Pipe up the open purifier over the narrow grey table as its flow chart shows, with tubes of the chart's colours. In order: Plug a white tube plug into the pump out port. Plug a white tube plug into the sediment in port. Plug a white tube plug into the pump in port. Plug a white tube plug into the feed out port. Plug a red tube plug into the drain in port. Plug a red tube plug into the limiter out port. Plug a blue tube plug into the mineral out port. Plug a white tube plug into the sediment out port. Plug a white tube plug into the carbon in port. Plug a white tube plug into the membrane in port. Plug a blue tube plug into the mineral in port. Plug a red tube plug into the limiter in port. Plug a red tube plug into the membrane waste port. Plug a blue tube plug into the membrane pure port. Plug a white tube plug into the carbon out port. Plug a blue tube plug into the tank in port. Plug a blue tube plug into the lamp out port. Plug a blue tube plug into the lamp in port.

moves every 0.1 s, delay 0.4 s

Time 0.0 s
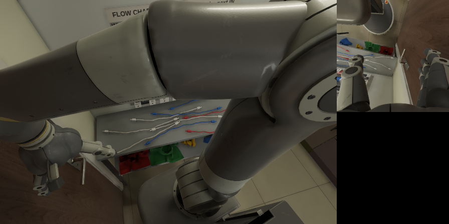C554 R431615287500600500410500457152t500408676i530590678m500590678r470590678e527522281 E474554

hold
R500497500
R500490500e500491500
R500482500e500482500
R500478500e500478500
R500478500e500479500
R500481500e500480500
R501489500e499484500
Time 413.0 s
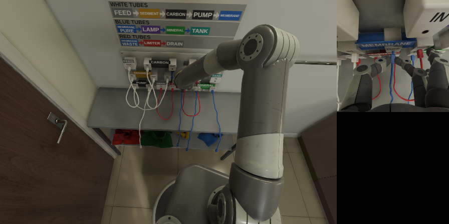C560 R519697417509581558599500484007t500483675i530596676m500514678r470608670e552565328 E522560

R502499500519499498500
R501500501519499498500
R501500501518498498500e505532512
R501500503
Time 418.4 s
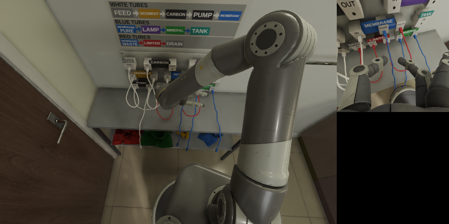C560 R514682385530575559591496458026t500474676i530625657m500524678r470622659e549553319 E522560

R486508477490516506500
R484509478490516506500
R483510478491516506500
R483512478492516506500
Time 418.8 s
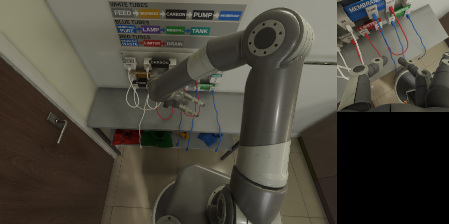C560 R509682374535586537580493440027t500474676i530625657m500524678r470622659e546551318 E522560

R483514478492516506500
R481516478493517506500e498514511
R480517478494517506500
R480518478495517507500
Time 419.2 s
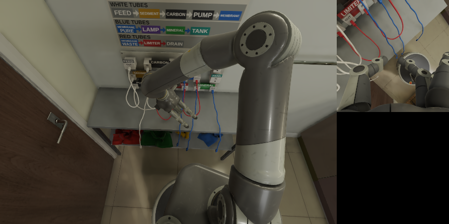C560 R502687363533593517564491424027t500474676i530625657m500524678r470622659e544554320 E522560

R480519478495517507500
R479520478496517507500
R479522479496517507500
R479523480496517507500
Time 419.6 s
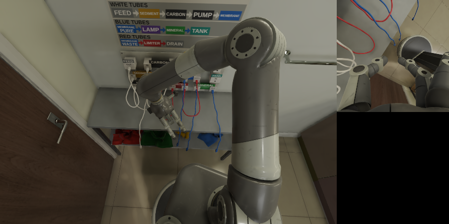C560 R494693354528596501546488412027t500474676i530625657m500524678r470622659e542559325 E522560

R481525481497516508500
R482526481498516510500
R483527482499516511500
R485530484499515511500
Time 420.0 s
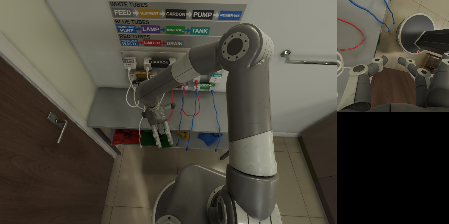C560 R483704343515598488519485403027t500474676i530625657m500524678r470622659e539565328 E522560

R486533487500514512500e505520510
R488536489501514513500e503520510
R492537492501513514500e496519508
R494538495502511515500e486516506
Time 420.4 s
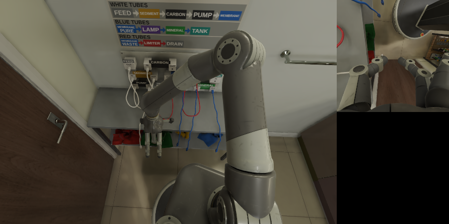C560 R475716335497599483496483401027t500474676i530625657m500524678r470622659e539571332 E522560

R497535498503508514500e473512502
R500531499503506512500e461510499
R501530502503505512500e464517500
R503539508505505514500e479536507
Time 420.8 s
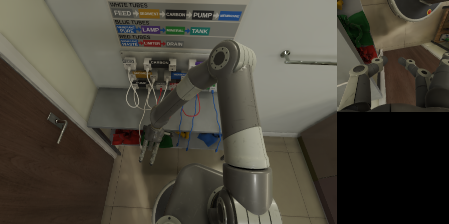C560 R469732331475596487479482404027t500474676i530625657m500524678r470622659e538580336 E522560

R504548510506505516500e499556513
R502553512506505517500e505567512
R498554511506505516500
R490553510506504514500e497572499
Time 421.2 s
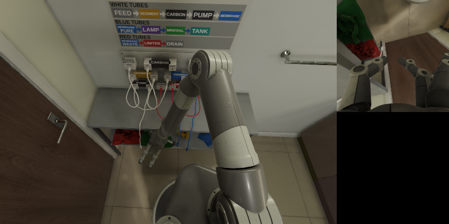C560 R468747332456590494473481406027t500474676i530625657m500524678r470622659e526587337 E522560

R484549510505503512500
R480538507503502508500
R483527505502502504500
R487515504
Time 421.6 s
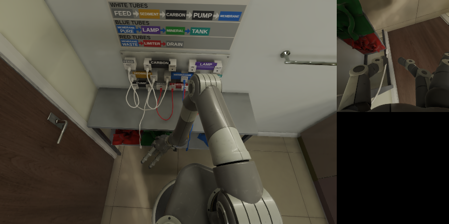C560 R468767336438579503470481406027t500474676i530625657m500524678r470622659e527616342 E522560

R492507502
R497503501
R499501500
hold
